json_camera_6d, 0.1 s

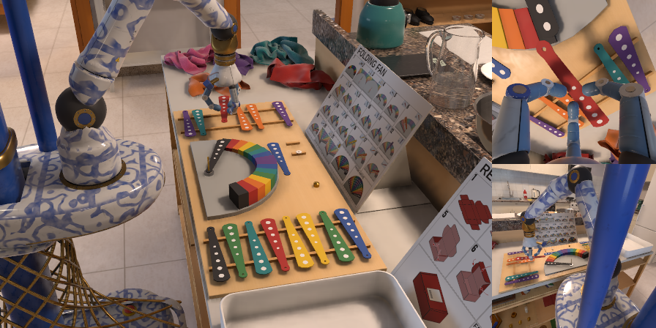R -57 -158 1579, 1 85 53, -50 -46 74, 26, tips 0 -21 132, 20 10 132, -17 9 132. Base. Camera 1573, -2 -85 -52
{"arm": {"position": [-0.057, -0.158, 1.579], "rotation": [-0.867, 0.270, -0.420, -0.499, -0.458, 0.736], "gripper": 0.026, "thumb": [0.000, -0.021, 0.132], "index": [0.020, 0.010, 0.132], "middle": [-0.017, 0.009, 0.132]}, "base": [0.000, 0.000, 0.000]}

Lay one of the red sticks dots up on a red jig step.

{"arm": {"position": [-0.068, -0.130, 1.520], "rotation": [-0.926, 0.192, -0.325, -0.377, -0.497, 0.782], "gripper": 0.011, "thumb": [0.000, -0.019, 0.131], "index": [0.015, 0.009, 0.130], "middle": [-0.014, 0.008, 0.130]}, "base": [0.000, 0.000, 0.000]}
